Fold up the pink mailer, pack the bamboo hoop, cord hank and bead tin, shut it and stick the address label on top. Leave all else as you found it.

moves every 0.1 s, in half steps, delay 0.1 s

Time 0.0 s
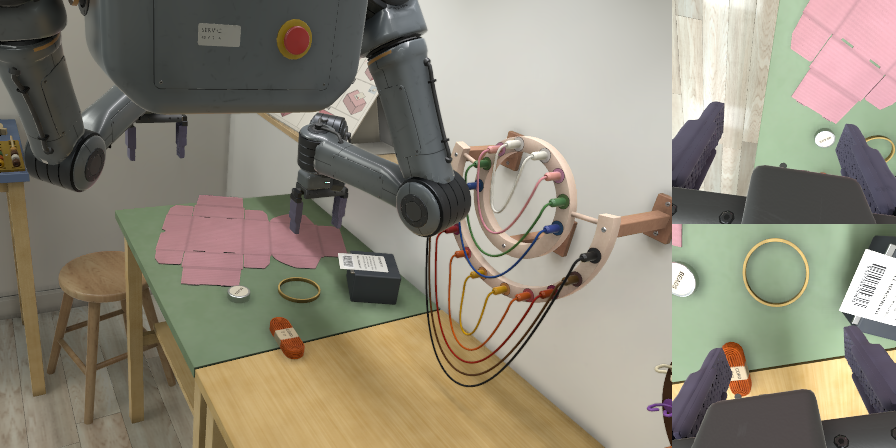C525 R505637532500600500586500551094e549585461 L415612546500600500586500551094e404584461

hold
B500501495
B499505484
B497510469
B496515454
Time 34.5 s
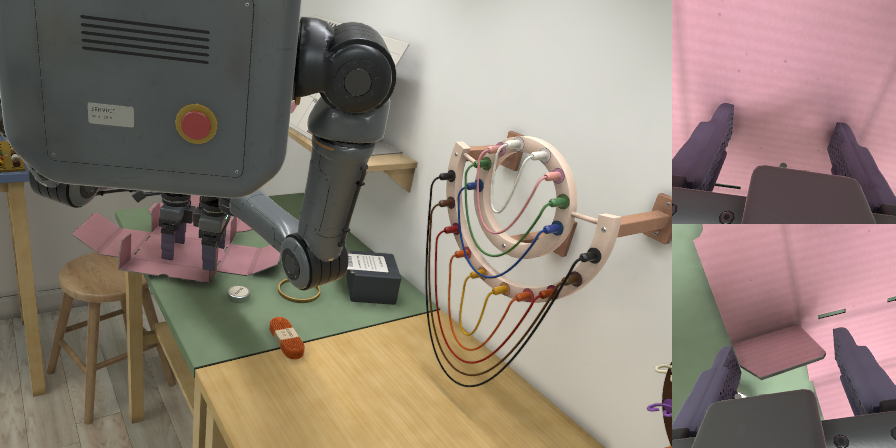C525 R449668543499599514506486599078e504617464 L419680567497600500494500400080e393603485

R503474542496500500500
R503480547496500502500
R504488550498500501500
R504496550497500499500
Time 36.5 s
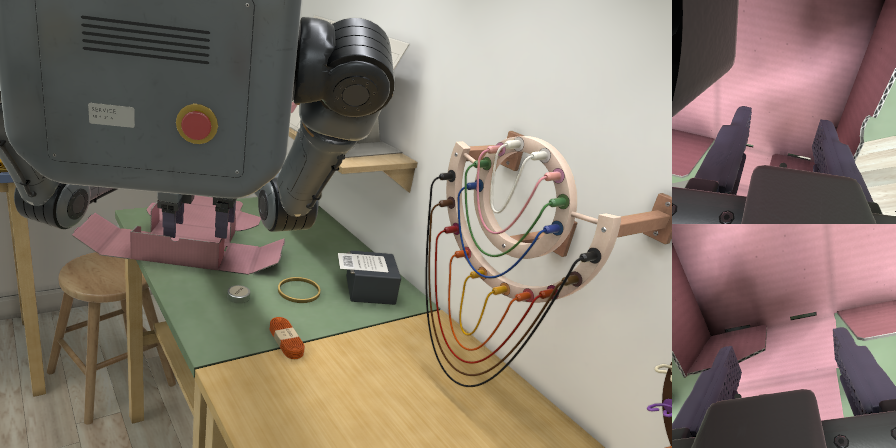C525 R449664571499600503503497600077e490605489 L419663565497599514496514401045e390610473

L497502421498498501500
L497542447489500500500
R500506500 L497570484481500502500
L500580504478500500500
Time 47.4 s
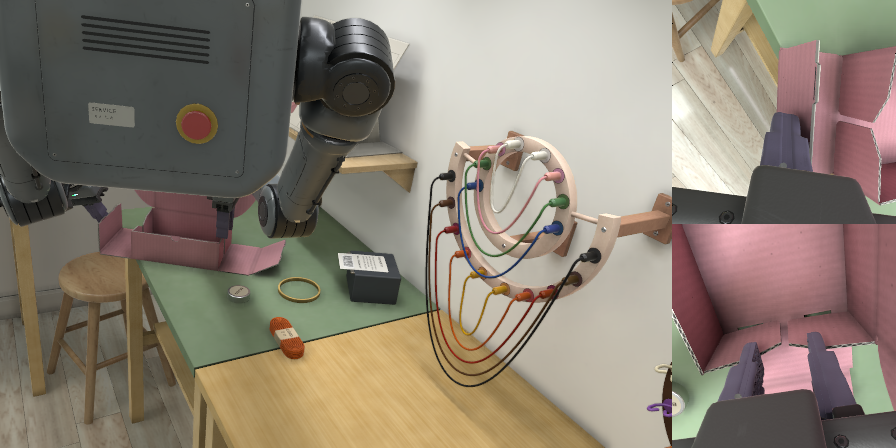C525 R450664567498600501506499600038e491607485 L376670572539586532592466481000e381609476

L497532497
L504500498
L513470499
L523454497
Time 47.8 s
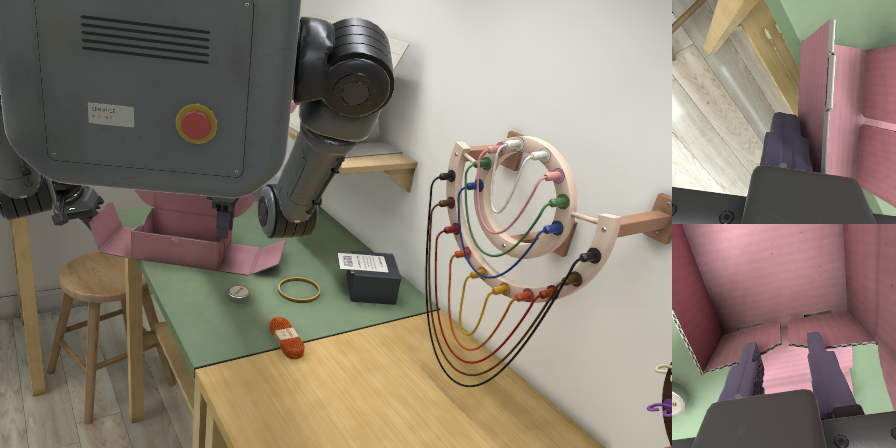C525 R450664567498600501506499600038e491607485 L375677572541585532591464480000e377608477

L532450497
L536456498
L523476497
hold
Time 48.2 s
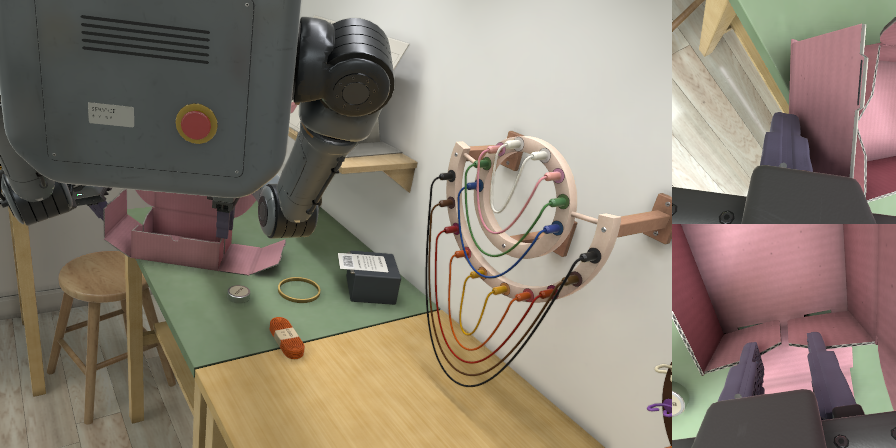C525 R450664567498600501507499600038e491607485 L381667571541585532591464480000e384609476

hold
hold
L512492497500500500540
L522486495500500500540
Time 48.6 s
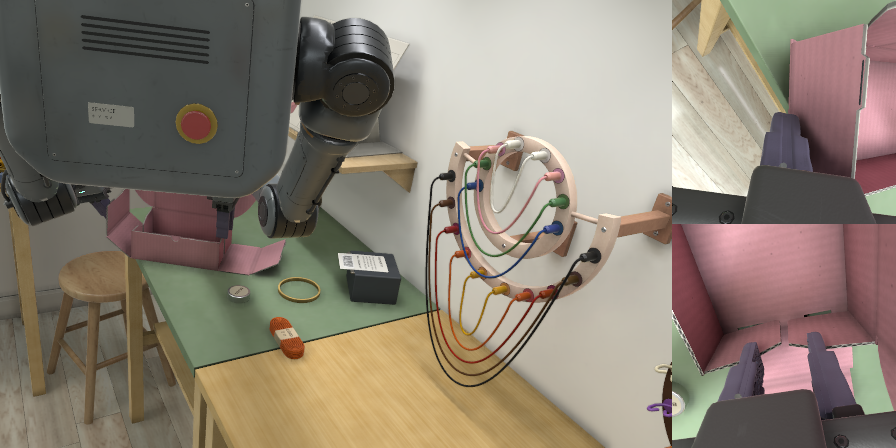C525 R450664567498600501507499600038e491607485 L381666571541585532591464480000e385609476

L531486491500500500540
L538490486499500498540
L540494481499500498540
L541498478500500500531
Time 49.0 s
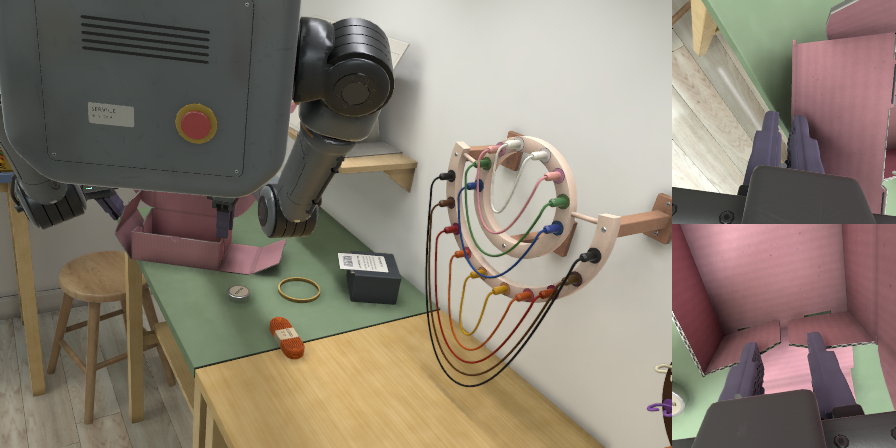C525 R450664567498600501506499600038e491607486 L387662570541585533591464480018e391609475

L543502478
L547506482499500503500
L547510487498496512500
L549514497501490523500
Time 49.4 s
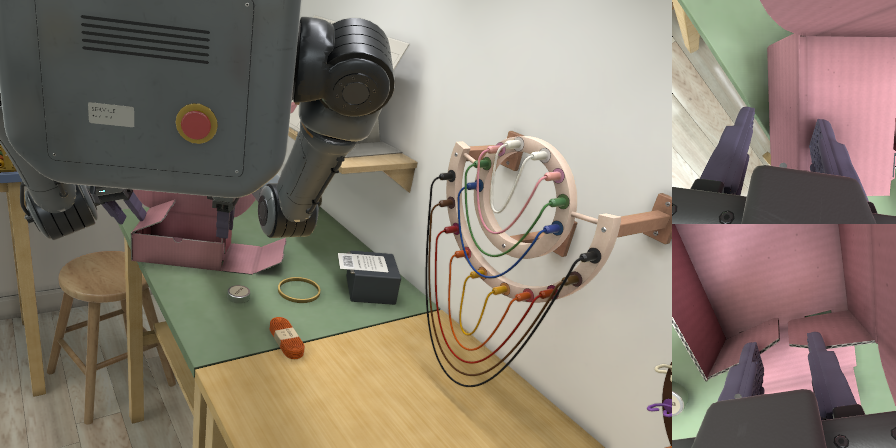C525 R450664568498600501506499600038e491607486 L395662566540586533592465481048e397612470

L539526520510488528500e439524443
L520538542520486531500e412512468
L503544542526484530500
L496546526524484527500
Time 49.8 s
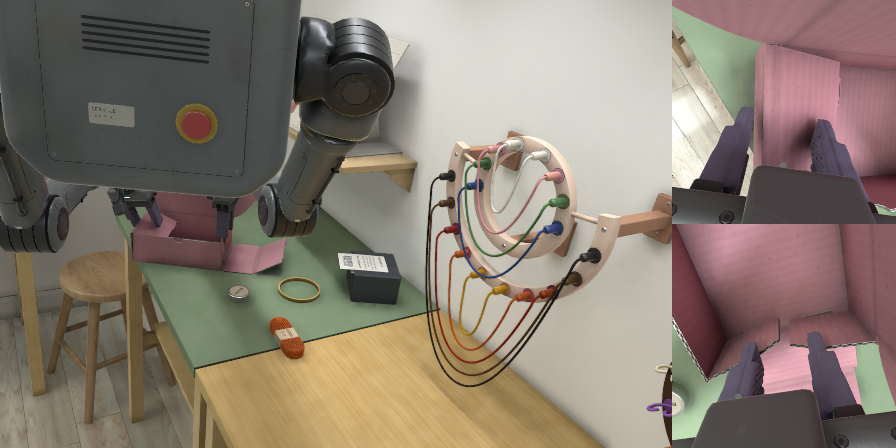C525 R450664567498600501507499600038e491607486 L403666571519589541598485487049e386616460

L495532509515490515500
hold
hold
L497502497501500502500
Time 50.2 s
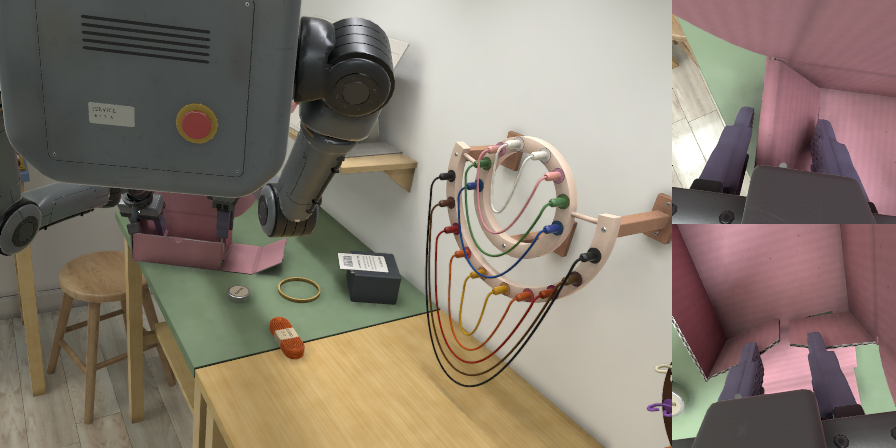C525 R450664568498600501507499600038e491607486 L403672575505585553600498494049e376615459

hold
hold
L491508495499496503460
L485516491499494503460
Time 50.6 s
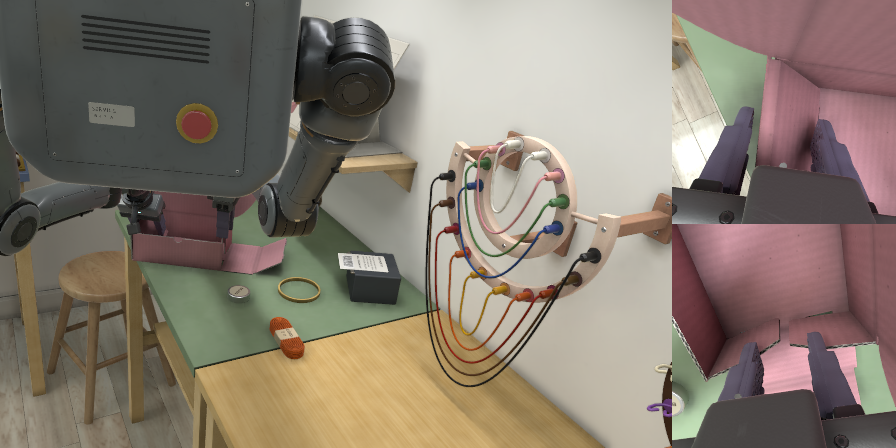C525 R450664568498600501507499600038e491607486 L403672575505585553600498494049e376615459

L484520487499494503460
L486520487499492503500
L492514492
L489510494499498503466
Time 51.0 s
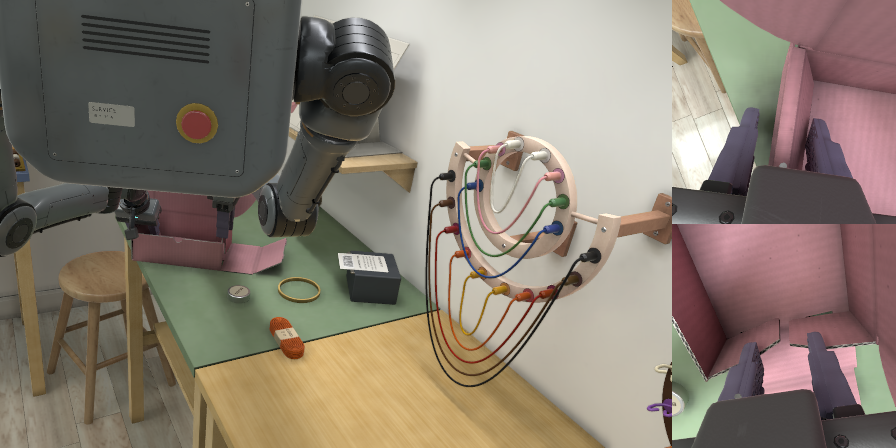C525 R450664568498600501507499600038e491607486 L401675574502585553600499498034e375615458

L484506494
L491504493
hold
hold
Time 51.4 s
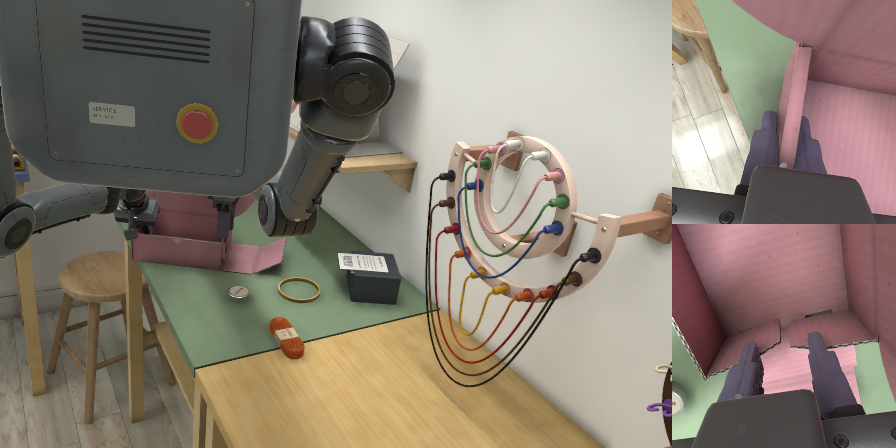C525 R450664568498600501507499600039e491607486 L399675573501585553600500499013e374615457

hold
L496508495498500501508
L496514495
L498520494
L498526496
L498532496
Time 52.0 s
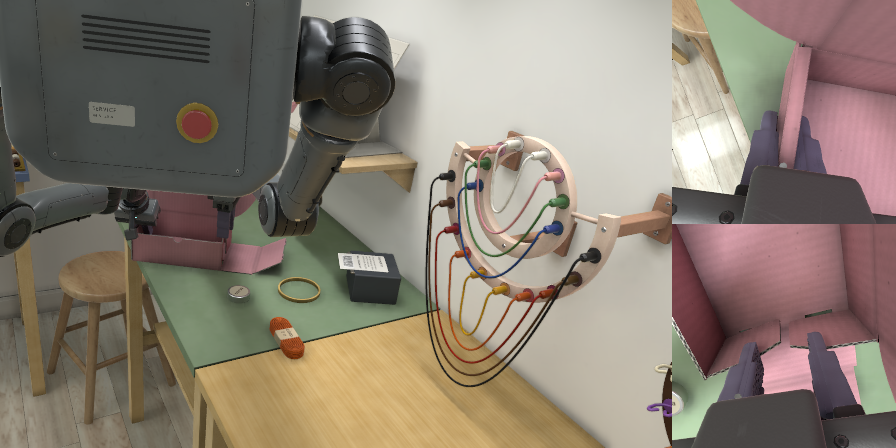C525 R450664568498600501507499600038e491607486 L399675573500585553600500499013e374615458

L498528496500500500508
L500528496
L500530496
hold
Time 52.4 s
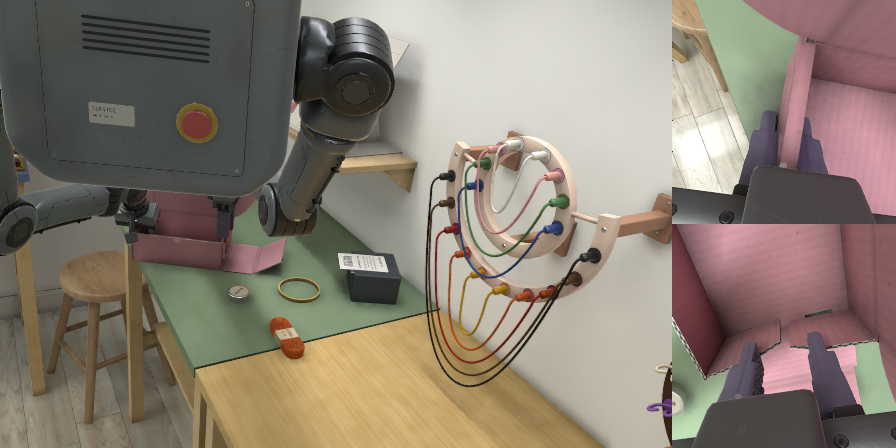C525 R450664568498600501507499600038e491607486 L399677574500585553600500500014e375615458

L499528498
L499528498
hold
hold
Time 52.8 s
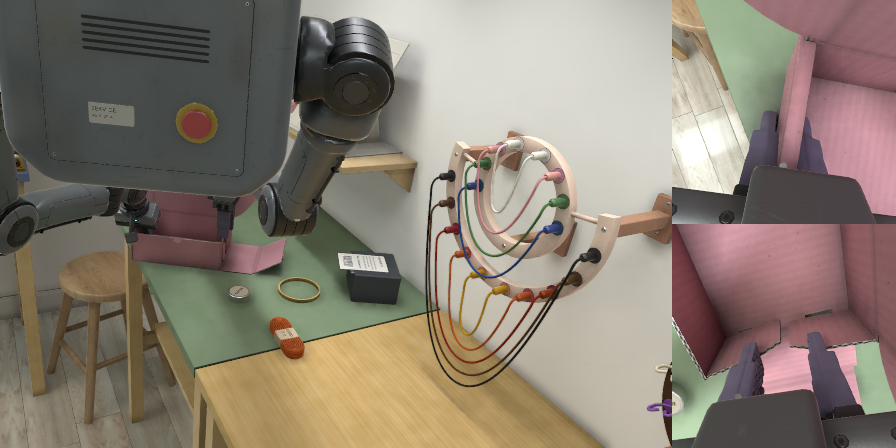C525 R450664568498600501507499600038e491607486 L399678574500585552600500500014e375615459

R503510492506500499462 L499522498503500501490
R503498492517502499500 L498518496
R508480494526506500500 L498512496
R516468496531512502500 L498508496
